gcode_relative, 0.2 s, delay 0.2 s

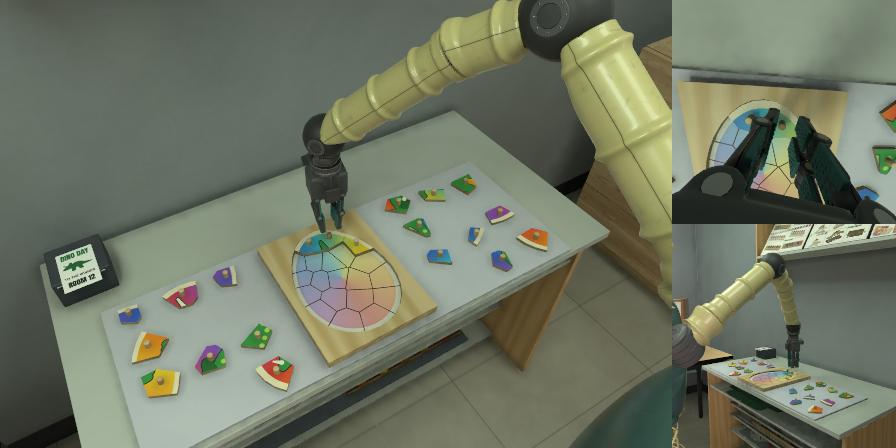R 834 -205 88, 0 0 -100, -48 -88 0, 24. Camera 215 369 944, 50 -48 -72, -71 -70 -2

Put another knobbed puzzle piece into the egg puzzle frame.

G91 G1 X-13.2 Y-50.8 Z1.8 A0.2 B-0.3 C0.4 S24.0
